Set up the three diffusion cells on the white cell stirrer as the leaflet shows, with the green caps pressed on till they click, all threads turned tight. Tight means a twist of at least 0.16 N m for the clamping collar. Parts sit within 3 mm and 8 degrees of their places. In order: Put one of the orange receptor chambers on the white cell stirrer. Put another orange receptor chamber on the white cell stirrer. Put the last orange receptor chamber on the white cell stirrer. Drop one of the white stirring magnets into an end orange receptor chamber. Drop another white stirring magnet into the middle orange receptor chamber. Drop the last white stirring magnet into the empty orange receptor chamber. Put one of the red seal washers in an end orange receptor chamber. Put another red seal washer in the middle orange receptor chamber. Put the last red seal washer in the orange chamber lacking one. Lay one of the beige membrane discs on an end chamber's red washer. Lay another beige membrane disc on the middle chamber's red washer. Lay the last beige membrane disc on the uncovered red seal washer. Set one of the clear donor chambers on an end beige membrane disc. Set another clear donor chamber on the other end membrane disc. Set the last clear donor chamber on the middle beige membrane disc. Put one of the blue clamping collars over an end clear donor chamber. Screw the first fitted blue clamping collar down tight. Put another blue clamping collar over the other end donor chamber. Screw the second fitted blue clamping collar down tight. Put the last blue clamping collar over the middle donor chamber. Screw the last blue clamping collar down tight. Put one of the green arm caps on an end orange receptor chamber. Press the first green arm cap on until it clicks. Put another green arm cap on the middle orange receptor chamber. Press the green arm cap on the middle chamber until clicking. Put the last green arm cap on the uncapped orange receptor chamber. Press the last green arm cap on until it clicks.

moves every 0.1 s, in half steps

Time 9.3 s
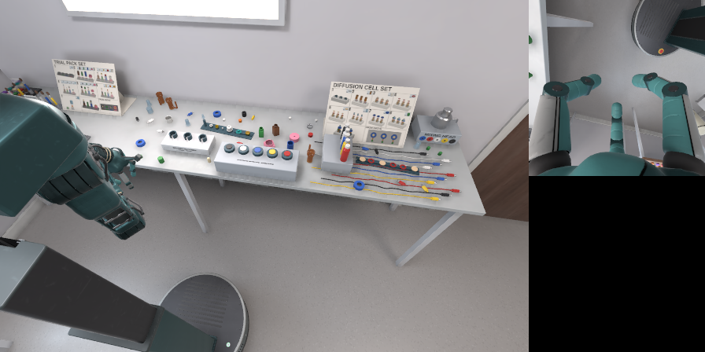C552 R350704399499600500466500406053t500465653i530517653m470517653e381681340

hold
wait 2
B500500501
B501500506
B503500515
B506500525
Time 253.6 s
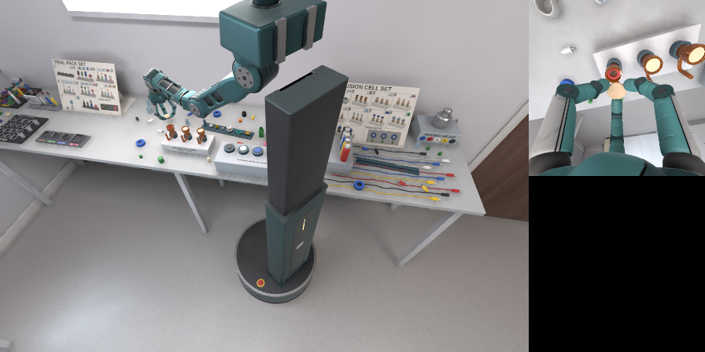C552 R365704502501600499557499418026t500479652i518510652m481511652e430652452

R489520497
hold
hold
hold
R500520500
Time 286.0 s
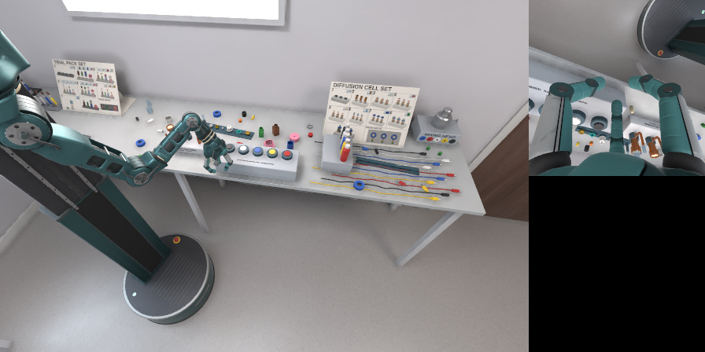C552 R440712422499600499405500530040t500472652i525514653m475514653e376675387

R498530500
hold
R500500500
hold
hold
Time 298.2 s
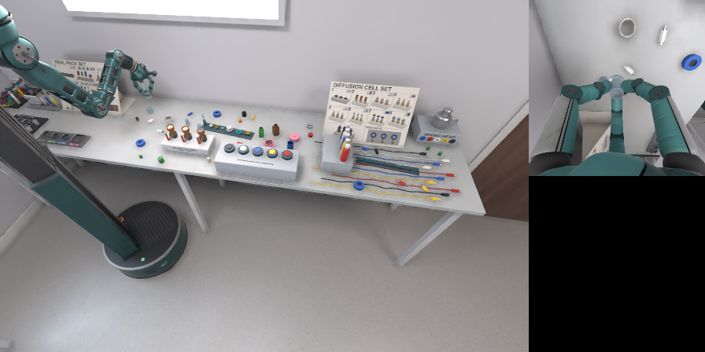C552 R325705553500600501436501423016t500483652i514508652m486508652e295677484

R568480407497536499500
R568480407497538499500
R570482406499540498500
R569482408499540498500
R567482409498540501500
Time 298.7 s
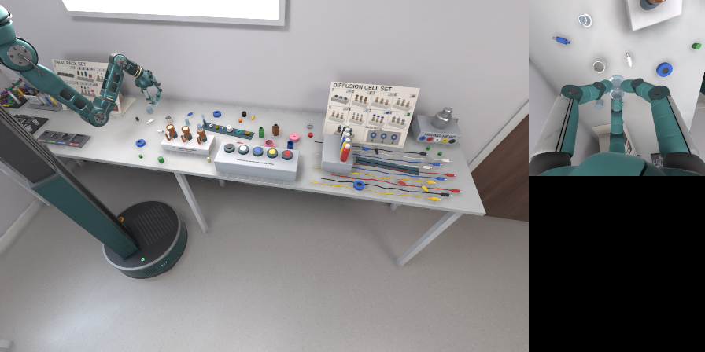C552 R343700529500600501414501449016t500483652i514508652m486508652e298680475

R565480413498538501500
R565482413497540499500
R563484417499538498500
R554492426499534498500t500508496i489493494m510494495
R545504439497528499500
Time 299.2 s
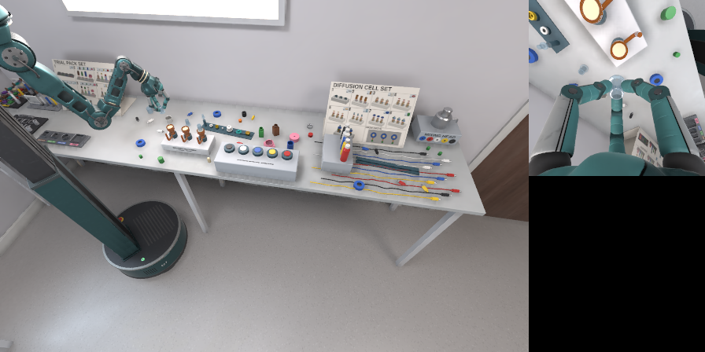C552 R359696507500600501402500481016t500483652i514508652m486508652e303680470

R532518456497520499500
R520526474500512500500
R507520489
R502510496
R500502500499500498500
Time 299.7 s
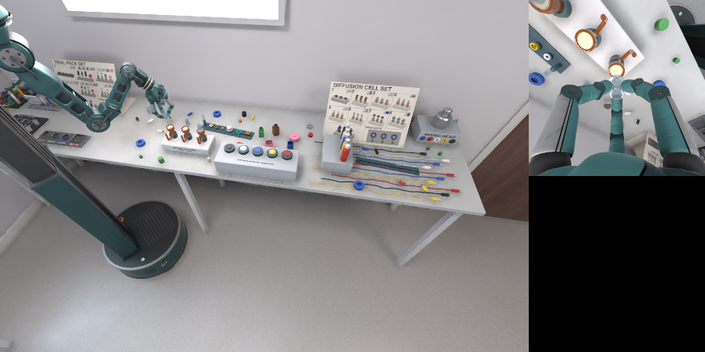C552 R364700501500600500400500491016t500483652i514508652m486508652e303680467

hold
hold
R501518502
R499536503
R499546503497498499500
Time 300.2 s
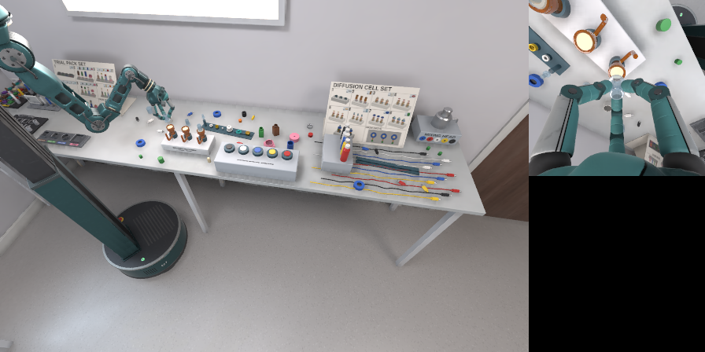C552 R364703501500600500400500491016t500483652i514508652m486508652e301681466

R498542501
R500534500500500500500
R500524500
R500514500
hold
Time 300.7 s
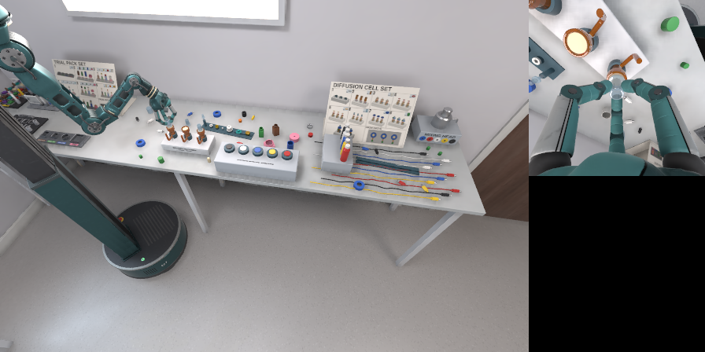C552 R363711501500600499400500490016t500483652i514508652m486508652e298682464

R500500500
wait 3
R500502500
R500504500
R500506500
R500506500
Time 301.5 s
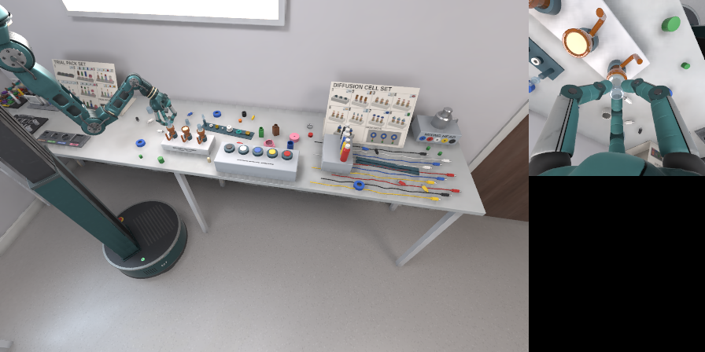C552 R363712501500600499400500490016t500483652i514508652m486508652e298682464

R500506500
R500506500
R500504500
R500502500
hold
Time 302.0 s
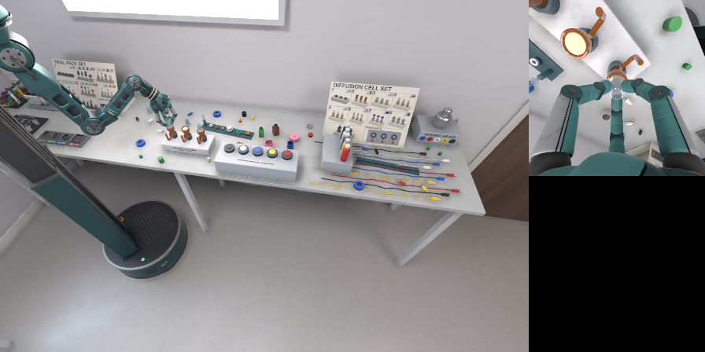C552 R364713501500600499400500490018t500483652i515508653m485509653e297682464

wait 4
Rt500505498i492495496m507495497
Rt500502499i498499499m502499499
Rt500499500i501500500m499500500
Rt500499500i501501500m499501500
Rt500498500i501501500m499501500
Rt500498500i502501500m498501500
Rt500494500i506504500m495503500
Rt500494500i507504500m494504500
Rt500495500
hold
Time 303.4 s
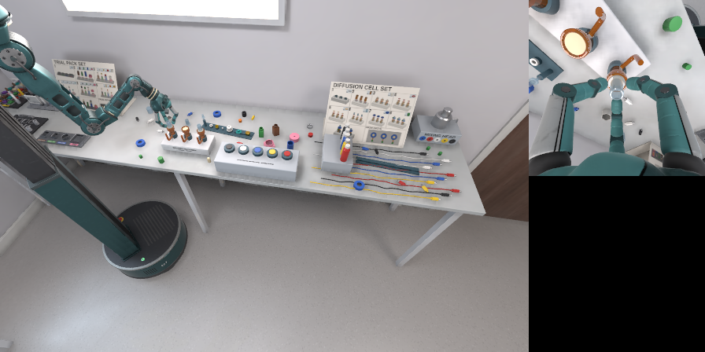C552 R364713501500600499400500490034t500475652i522513653m478512653e297682464

hold
hold
R499476505t500498501i502501500m498501500
R495454515
R490454543500502500500t500498500
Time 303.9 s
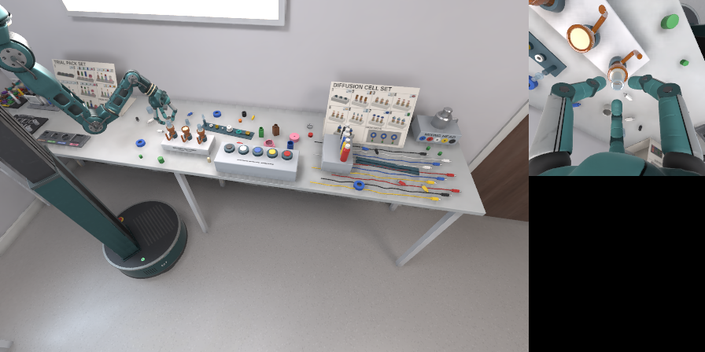C552 R363707503500600499400500491039t500473653i524514653m476514653e299681465

R489470569500508500500
R506486589500516500500
R524496597500520500500
R540504600500524500500
R544512595502528499500
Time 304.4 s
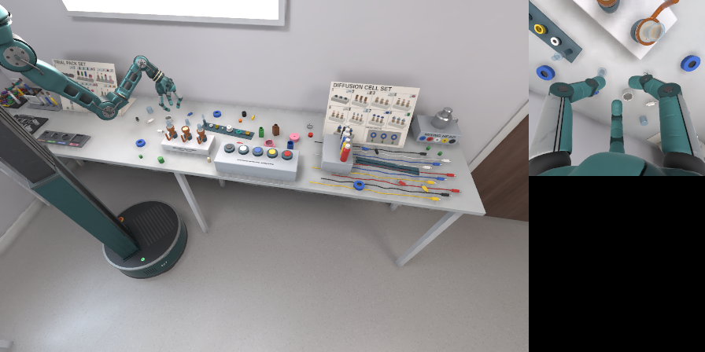C552 R368706527500600499400500507040t500472652i525514653m476514653e308675481

R539536579502532499500
R531564561502532499500
R519584536502534499500
R506590515502534499500
R501584502502528499500
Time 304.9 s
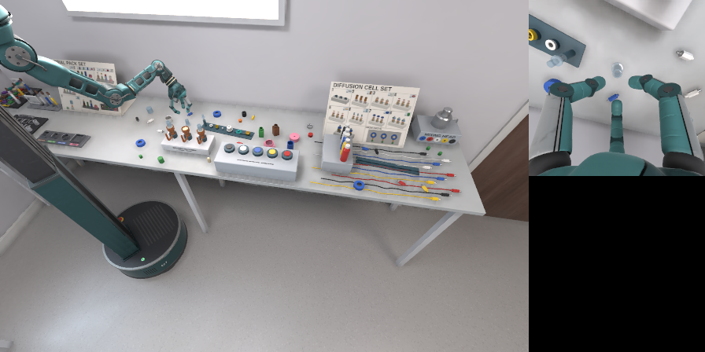C552 R373724538500600499407500536040t500472652i525514653m476514653e315667493

R502572499502520499500
R499558498
R499544498
R500524500
hold
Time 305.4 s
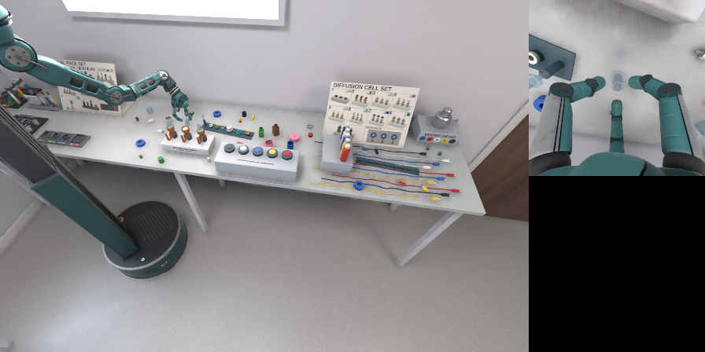C552 R373735538500600500409500541040t500472652i525514653m476514653e316666494

hold
hold
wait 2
R497514502500502500500
R496528505
R496532505
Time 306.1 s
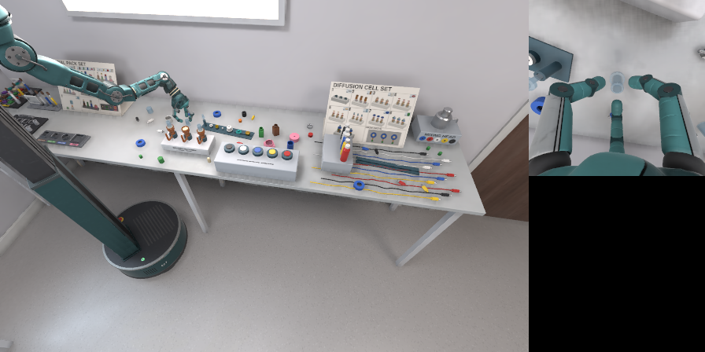C552 R373738538500600500409500542040t500472652i525514653m476514653e317665495

R499528503
hold
R500506500
R500500500
R500500500498500501500
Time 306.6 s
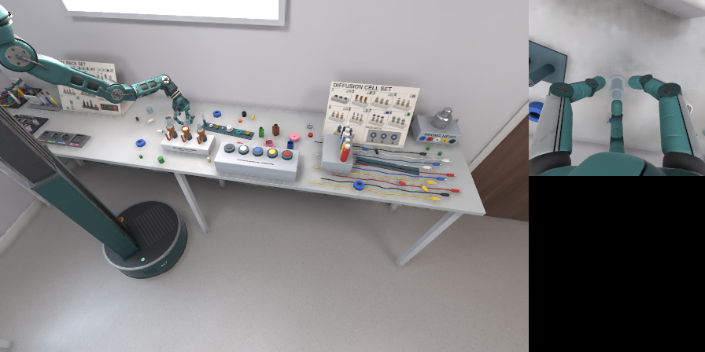C552 R373742538500600500409500542040t500472652i525514653m476514653e317664496

hold
hold
Rt500503500i497498500m503498500
Rt500505500i495497500m505497500
Rt500505500i495497500
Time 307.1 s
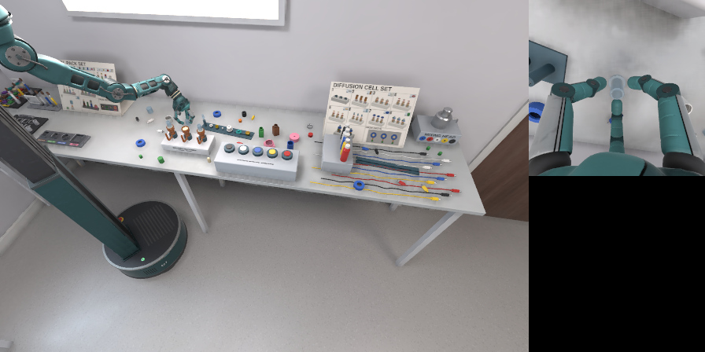C552 R373741539500600499409500542035t500474652i523513653m478513653e318663497

Rt500505500i495497500m505497500
Rt500505500i495497500m505497500
Rt500505500i495497500m505497500
Rt500505500i495497500m505497500
Rt500505500i495497499m505497499
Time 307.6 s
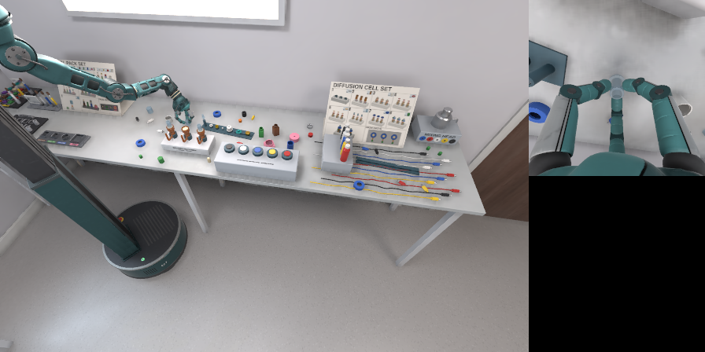C552 R373741539500600499409500542019t500482653i516509653m485509653e318663497

Rt500501500i497498499m502499499
Rt500504497i493496496m506496496
Rt500507496i489494494m510494494
Rt500509496i488493494m512493494
Rm511494494
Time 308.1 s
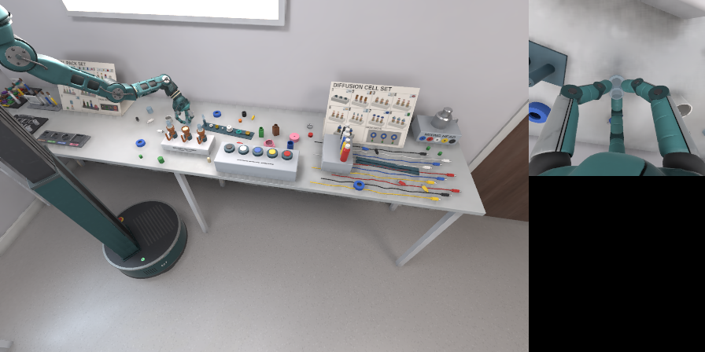C552 R373742539500600499409500542016t500483652i514508653m486508652e318663497

hold
hold
R500472500
R500444500
R499420498
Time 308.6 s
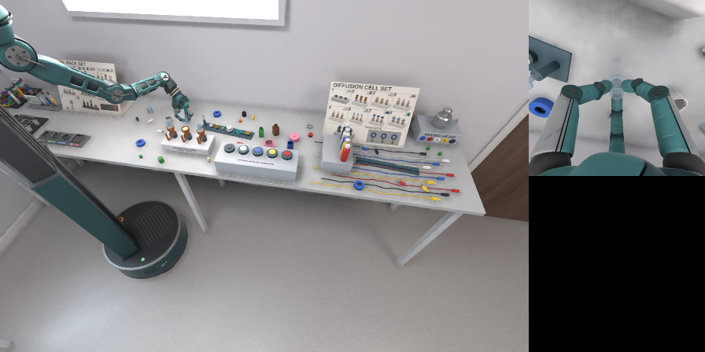C552 R373736539500600499409500542016t500483652i514508653m486508652e317665495

R500408496
R504400486500496500500
R509400472500492500500
R514412445500490500500
R521428425
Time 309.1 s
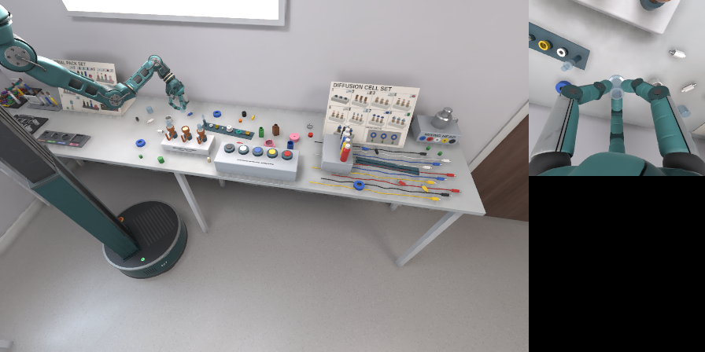C552 R374712533501600500408501538016t500483652i514508653m486508652e315668490

R526444410
R529452404
R528458402
R527460408
R523472417500504500500
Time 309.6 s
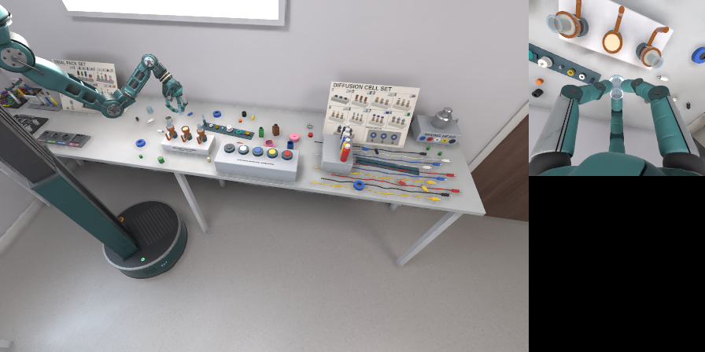C552 R381699509500600500407500537016t500483652i514508653m486508652e318672480

R521484430500506500500
R515504450498506501500
R510520469498506501500
R504518486
R501508497499502498500
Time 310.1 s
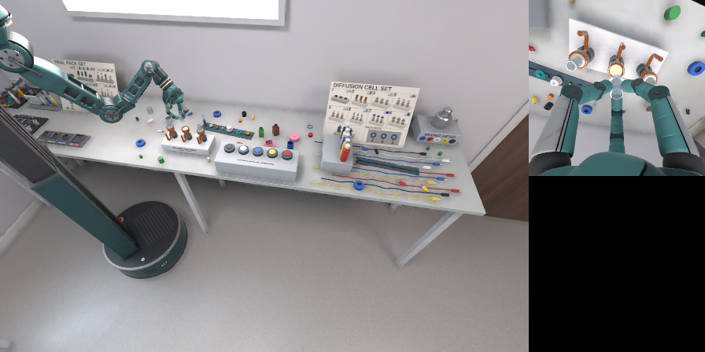C552 R384700497500600500409500542016t500483652i514508653m486508652e318673474

hold
hold
R500518500
R500538500498500501500
R500546500
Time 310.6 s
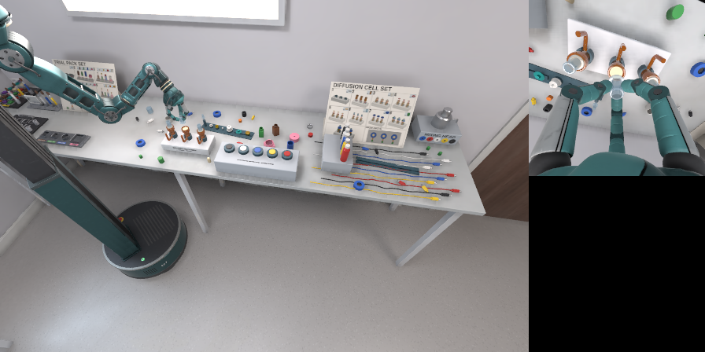C552 R384704497500600499409500542016t500483652i514508653m486508652e317674474

R500540500t500508496i489493493m510494495
R500532500
R498524501
R498514501
hold
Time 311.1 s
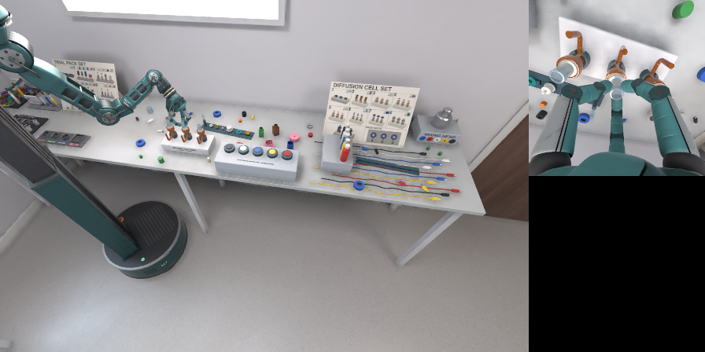C552 R384711497500600499409500542016t500483652i514508652m486508652e315675473

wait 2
R502500499
R503500501
R503502501
R501504502
R500506500
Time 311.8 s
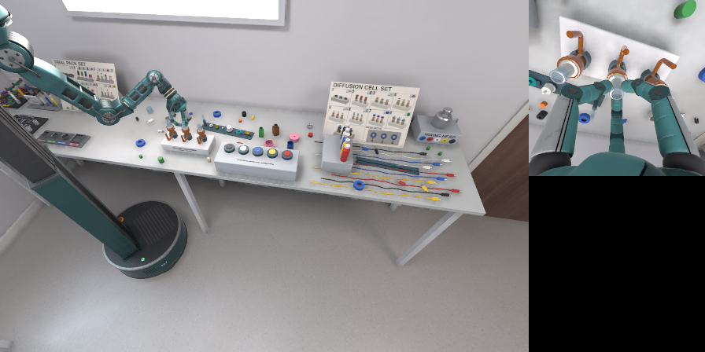C552 R385712497500600499409501542016t500483652i514508652m486508652e315675473

R500506500
R499506498
R500506500
R500504500
hold
